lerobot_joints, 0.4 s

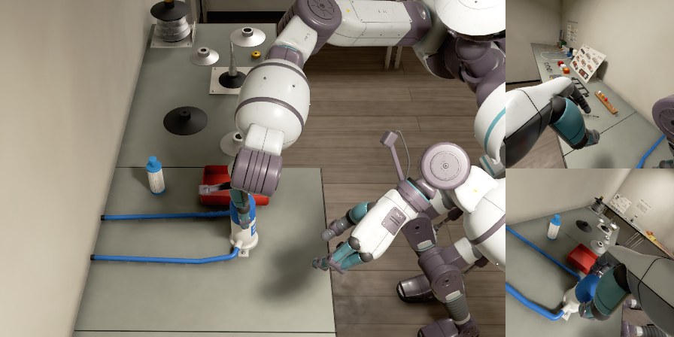R joints 145 -10 -109 62 -73 115 -19, 753 179 113, 0 1 -100, -10 -99 -1, 61, tips 22 18 153, 29 99 155, 6 98 155. L joints 60 85 1 135 56 -85 117, 646 425 248, 60 -33 -73, -49 -87 -1, 26, tips 22 -26 153, 22 -91 155, 8 -55 93. Torso joints 292. Camera 898 1057 1114, -13 -70 -70, -98 20 -1
{"right_j1.pos": 145.2, "right_j2.pos": -9.9, "right_j3.pos": -109.1, "right_j4.pos": 62.1, "right_j5.pos": -73.2, "right_j6.pos": 114.9, "right_j7.pos": -19.3, "right_grip.pos": 51, "right_thumb_x.pos": 21.5, "right_thumb_y.pos": 17.5, "right_thumb_z.pos": 152.8, "right_index_x.pos": 29.3, "right_index_y.pos": 98.5, "right_index_z.pos": 154.5, "right_middle_x.pos": 6.1, "right_middle_y.pos": 98.4, "right_middle_z.pos": 154.6, "left_j1.pos": 59.8, "left_j2.pos": 84.8, "left_j3.pos": 1.5, "left_j4.pos": 134.8, "left_j5.pos": 55.9, "left_j6.pos": -85.4, "left_j7.pos": 116.8, "left_grip.pos": 22, "left_thumb_x.pos": 21.7, "left_thumb_y.pos": -25.7, "left_thumb_z.pos": 153.1, "left_index_x.pos": 22.2, "left_index_y.pos": -90.6, "left_index_z.pos": 154.6, "left_middle_x.pos": 8.4, "left_middle_y.pos": -54.5, "left_middle_z.pos": 92.9, "t1.pos": 291.9}

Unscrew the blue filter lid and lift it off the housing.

{"right_j1.pos": 146.4, "right_j2.pos": -15.8, "right_j3.pos": -125.7, "right_j4.pos": 42.8, "right_j5.pos": -34.7, "right_j6.pos": 115.1, "right_j7.pos": 17.0, "right_grip.pos": 51, "right_thumb_x.pos": 21.5, "right_thumb_y.pos": 16.9, "right_thumb_z.pos": 152.8, "right_index_x.pos": 29.3, "right_index_y.pos": 98.4, "right_index_z.pos": 154.6, "right_middle_x.pos": 6.1, "right_middle_y.pos": 99.1, "right_middle_z.pos": 154.3, "left_j1.pos": 60.7, "left_j2.pos": 85.0, "left_j3.pos": 0.3, "left_j4.pos": 134.8, "left_j5.pos": 56.0, "left_j6.pos": -85.1, "left_j7.pos": 117.1, "left_grip.pos": 22, "left_thumb_x.pos": 22.0, "left_thumb_y.pos": -25.6, "left_thumb_z.pos": 153.3, "left_index_x.pos": 22.1, "left_index_y.pos": -90.9, "left_index_z.pos": 154.6, "left_middle_x.pos": 9.1, "left_middle_y.pos": -54.6, "left_middle_z.pos": 92.7, "t1.pos": 291.7}
